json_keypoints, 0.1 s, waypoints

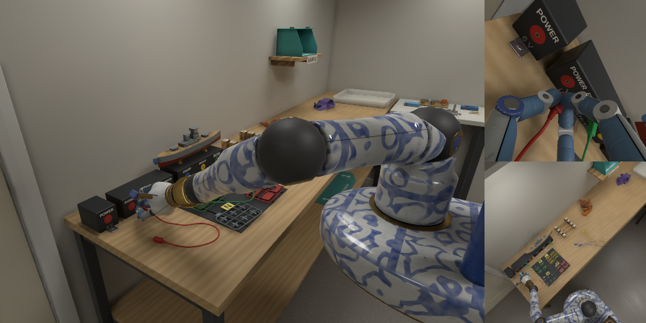R 691 214 55, 88 1 -47, 24 -87 43, 4, tips 0 -14 146, 3 1 145, -12 8 146. Base. Camera 49 671 514, 51 -76 -41, -83 -55 0
{"arm": {"points": [585.5, 212.7, 111.7, 688.6, 224.4, 50.2, 694.4, 203.1, 60.7], "thumb": [0.0, -13.7, 146.3], "index": [2.7, 0.8, 145.2], "middle": [-11.9, 7.6, 145.7]}, "base": [0.0, 0.0, 0.000]}

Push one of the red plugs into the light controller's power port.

{"arm": {"points": [591.2, 215.0, 106.5, 694.9, 225.2, 46.1, 699.7, 207.8, 54.8], "thumb": [-1.0, -4.7, 141.4], "index": [-1.3, -2.2, 142.3], "middle": [-2.9, -1.4, 139.7]}}
